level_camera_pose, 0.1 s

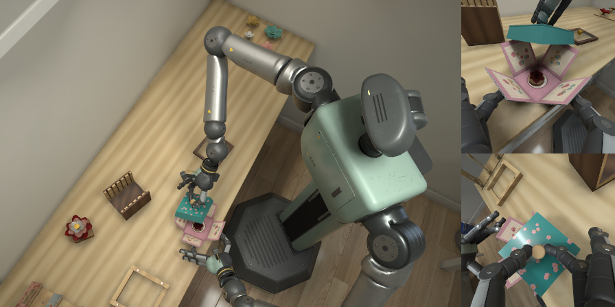R 26 1375 407, -31 78 -55, -39 42 82, 15, tips 0 -17 144, 23 82 144, 0 16 146, -23 84 143. L 89 1434 270, -36 51 79, 91 0 41, 94, tips 0 57 145, 23 -103 129, 0 -55 147, -23 -99 133. Base. Camera 1494, 11 91 40, 99 -12 0
R507844352469578445461542582015t500500500i500500500m500500500r500500500 L522859318464551579591500541094t500500500i500500500m500500500r500500500 B500500500

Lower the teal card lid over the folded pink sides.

R508843349469578445460542582000t500515494m500477490r500504498 L522858319464550579591500542095r500495496
